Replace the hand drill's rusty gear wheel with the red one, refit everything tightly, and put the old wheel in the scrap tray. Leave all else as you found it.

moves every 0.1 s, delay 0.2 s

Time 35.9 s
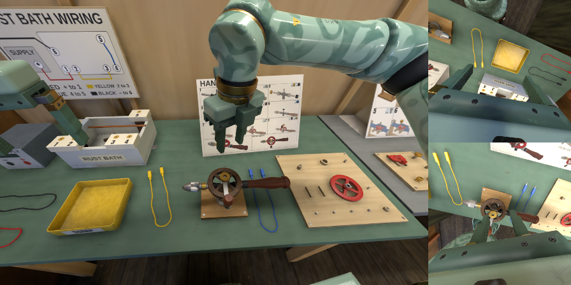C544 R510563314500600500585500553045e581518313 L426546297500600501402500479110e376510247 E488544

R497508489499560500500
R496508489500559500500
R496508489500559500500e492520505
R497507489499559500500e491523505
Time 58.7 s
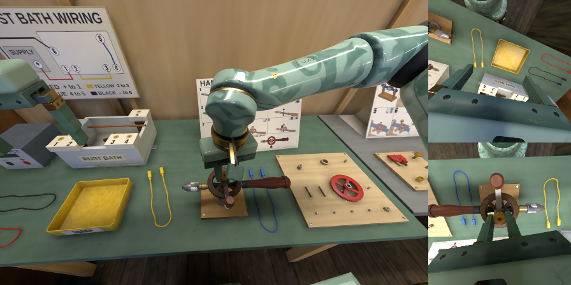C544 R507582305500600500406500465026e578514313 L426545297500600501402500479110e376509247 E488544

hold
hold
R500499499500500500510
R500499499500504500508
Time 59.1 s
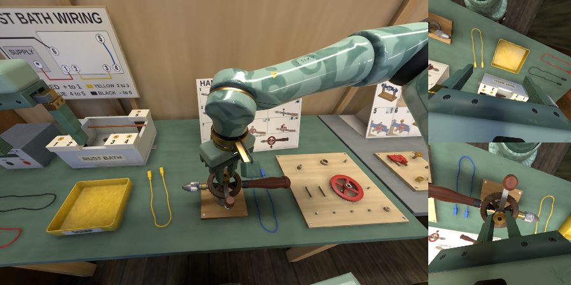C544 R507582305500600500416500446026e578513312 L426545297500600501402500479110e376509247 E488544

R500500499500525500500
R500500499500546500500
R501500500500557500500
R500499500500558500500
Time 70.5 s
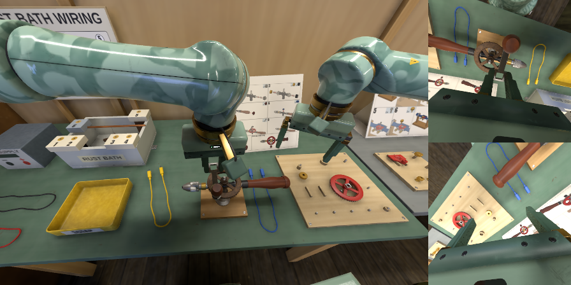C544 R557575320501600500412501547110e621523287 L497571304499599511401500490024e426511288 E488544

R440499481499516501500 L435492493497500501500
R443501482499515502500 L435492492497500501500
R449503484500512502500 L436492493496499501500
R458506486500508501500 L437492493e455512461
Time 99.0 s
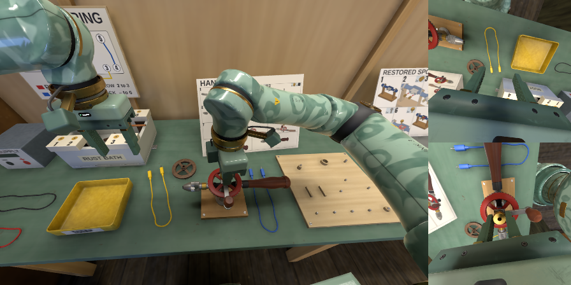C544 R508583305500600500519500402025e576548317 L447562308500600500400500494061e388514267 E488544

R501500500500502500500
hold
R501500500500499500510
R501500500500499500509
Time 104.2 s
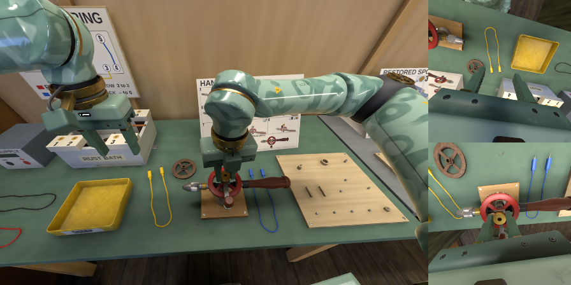C544 R508583305500600500600500507025e579534317 L447562308500600500400500494061e388514267 E488544

R501500499500560500500
R500500499500560501500
R500500499500560501500e497521500
R500500499500560501500
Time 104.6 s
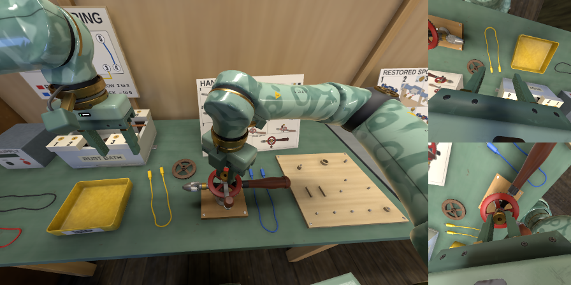C544 R508583305501600500568500426025e578540317 L447562308500600500400500494061e388514267 E488544

R500500499500557500500
R500500499500535500500
hold
hold
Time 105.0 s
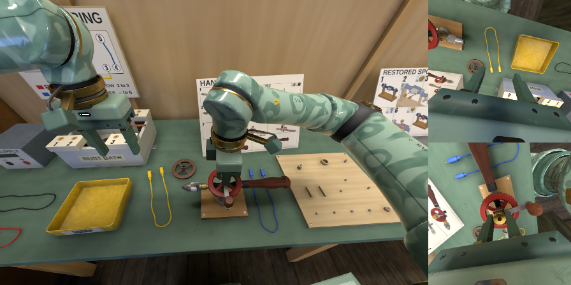C544 R508583305501600500491500400025e576548317 L447562308500600500400500494061e388514267 E488544

hold
R501500500500500501510
R500500500500495501509
R500499499500474500500
R500499499500452500500
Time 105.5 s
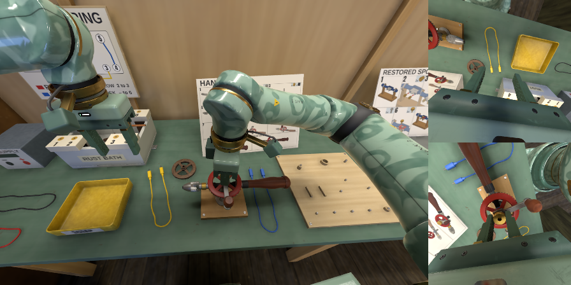C544 R508583305500600500487500401035e576549317 L447562308500600500400500494061e388514267 E488544

R500499499500442500500
R500499500500440500500
R501499500500440500500
R500500500500440500500
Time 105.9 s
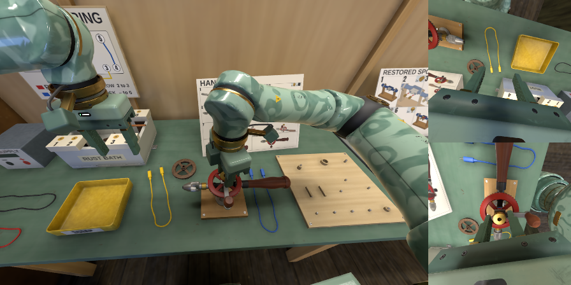C544 R508583305500600500535500406034e577544317 L447562308500600500400500494061e388514267 E488544

R500500499501441500500
R500499499501440500500
R500499499500439500500
R500499500500440500500e502489499
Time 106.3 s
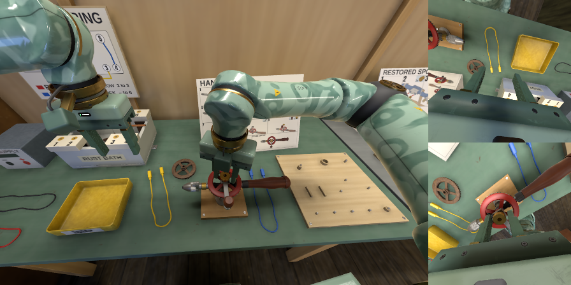C544 R507583305500600500598500478034e578536317 L447562308500600500400500494061e388514267 E488544

R500499500500440501500
R500499499500440500500
R500499499500440500500
R500499499500439500500
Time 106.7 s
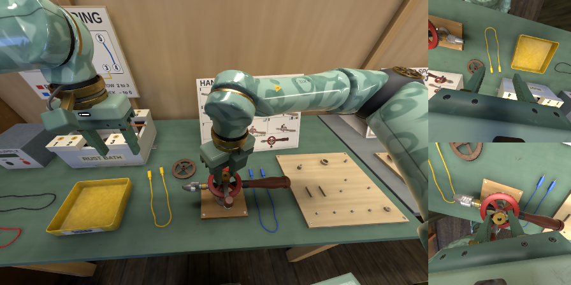C544 R508583305500600500577500563034e579530316 L447562308500600500400500494061e388514267 E488544

R501500500500440500500
R501500500500440500500
R500499499500440501500
R500499499500440501500
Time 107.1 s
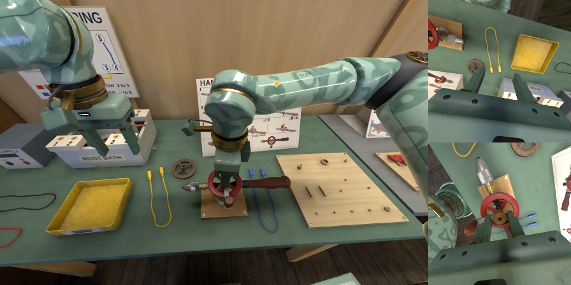C544 R508583305501600500498500600034e579525315 L447562308500600500400500494061e388514267 E488544

R500499500500440500500
R500499500501440500500
R500500499501440500500
R500500499500440500500
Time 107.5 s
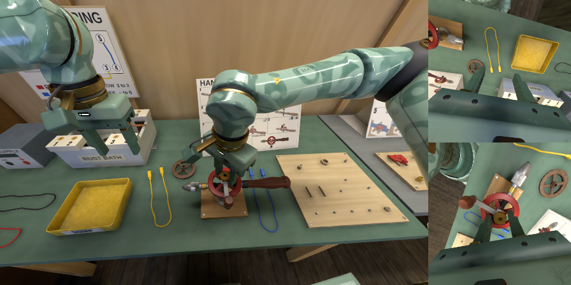C544 R508583305500600500421500561034e579520314 L447562308500600500400500494061e388514267 E488544

R500499499500439500500
R500499500500445500500
R500500500500465500500
R500499500500487500483
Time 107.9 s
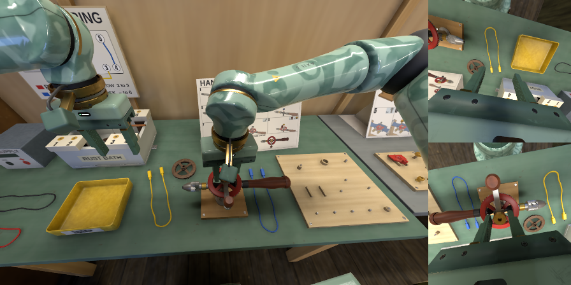C544 R508583305500600500403500475034e579516313 L447562308500600500400500494061e388514267 E488544

R501499499500499500500
R500499499500506500500
R500499499500526499500
R500499499500547500500
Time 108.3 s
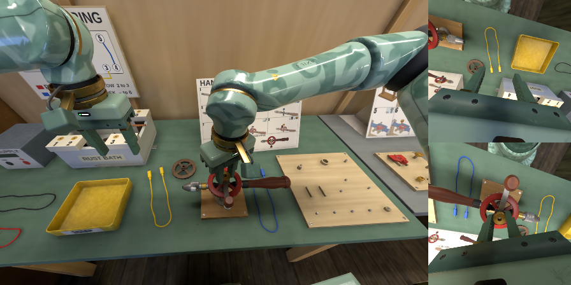C544 R508583305500600500415500447026e579515313 L447562308500600500400500494061e388514267 E488544

R500499499500558500500
R501499499500561500500
R501499499500561500500
R501499499499561500500
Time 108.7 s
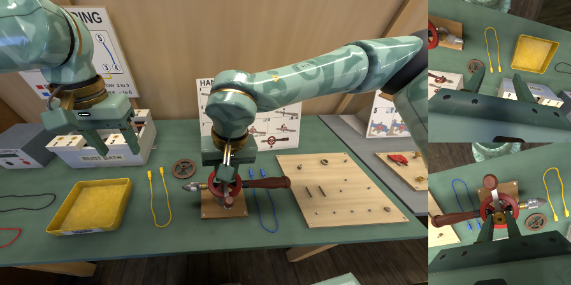C544 R507583305500600500400500503026e578517314 L447562308500600500400500494061e388514267 E488544

R501499499500560500500
R501500499500561500500
R501500499500560500500
R501500499499560500500
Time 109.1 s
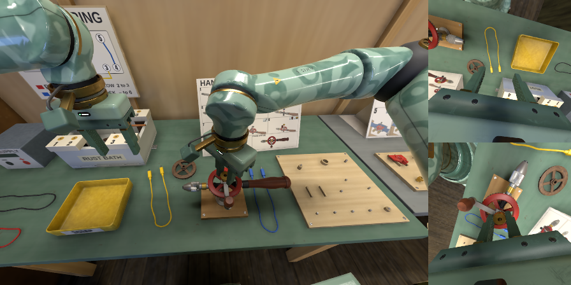C544 R507583305500600500440500580026e579521315 L447562308500600500400500494061e388514267 E488544

R501500499499561500500
R501500499500560500500e500514502
R501500499499560500500
R501500499499561500500
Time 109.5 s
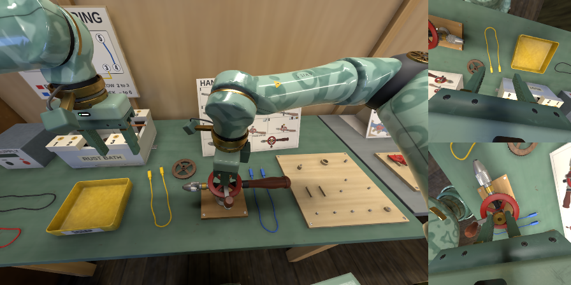C544 R507583305500600500526500597026e579526316 L447562308500600500400500494061e388514267 E488544

R501500499499560500500
R501500499499561500500
R501500499500561500500
R501500499500560500500
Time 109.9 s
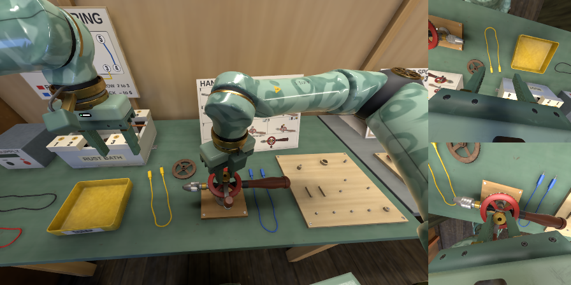C544 R507583305500600500592500540026e579532316 L447562308500600500400500494061e388514267 E488544

R501500499499560500500
R501500499499560500500
R500500499500559500500e497519501
R500500499500560500500
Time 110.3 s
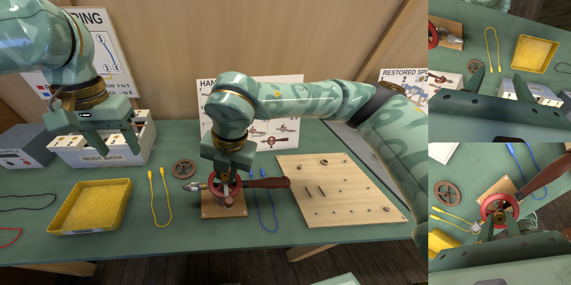C544 R508583305500600500588500452026e578538317 L447562308500600500400500494061e388514267 E488544

R500500499500561501500
R500500499500556501500
R500500499500535500500
R500499499500513500500
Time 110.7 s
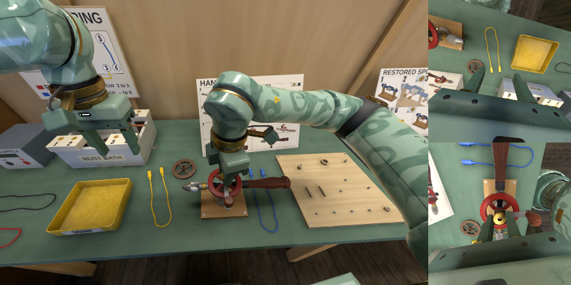C544 R508583305500600500518500402026e577546317 L447562308500600500400500494061e388514267 E488544

hold
hold
R500499500500499500510
R500499500500495500508
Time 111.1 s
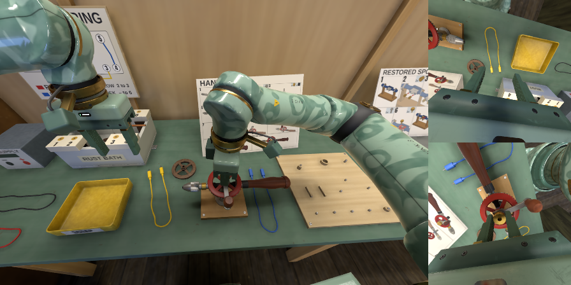C544 R507583305500600500486500401026e576548317 L447562308500600500400500494061e388514267 E488544

R501500499500475500500
R501500499500452500500
R500499500500442500500
R500499499500440500500
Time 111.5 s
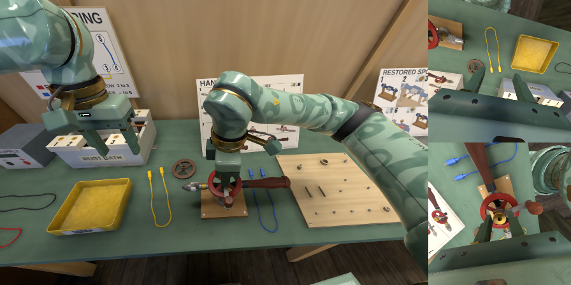C544 R508583305500600500502500400034e576547317 L447562308500600500400500494061e388514267 E488544

R500499499500440500500
R500499500500440500500
R500500500500440500500
R500500499500440500500e501488499
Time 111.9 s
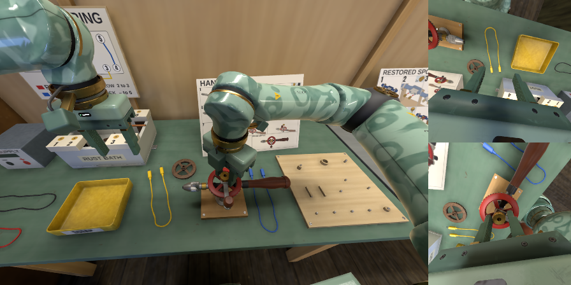C544 R508583305500600500579500438034e578539317 L447562308500600500400500494061e388514267 E488544

R500499499500439500500
R500499499500439501500
R500499500500441501500
R500499500500440500500
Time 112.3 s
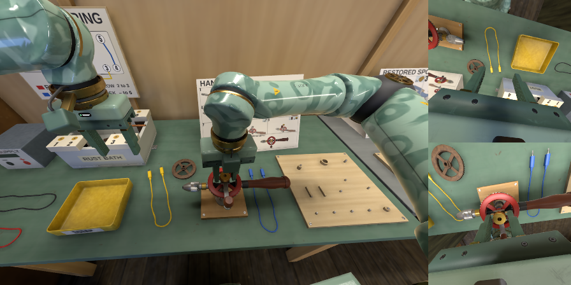C544 R507583305501600500597499524034e578533317 L447562308500600500400500494061e388514267 E488544

R500499500500440500500
R500500499500440500500
R500500499500440501500
R500499499500440501500
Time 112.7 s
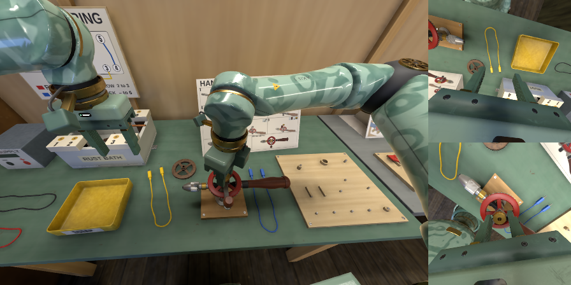C544 R507583305500600500552500585034e579527316 L447562308500600500400500494061e388514267 E488544

R501499500501440500500
R500499500501440500500
R500499499500439500500
R500499499500440500500
